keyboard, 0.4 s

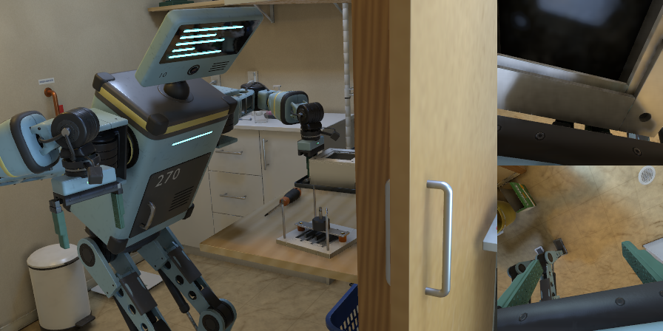R -333 370 973, 0 100 0, -70 0 -71, 110. L 183 510 1766, -1 100 1, -54 0 -84, 12. Base. Camera 542, -2 26 97, 100 7 0

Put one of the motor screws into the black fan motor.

L> f1 x12
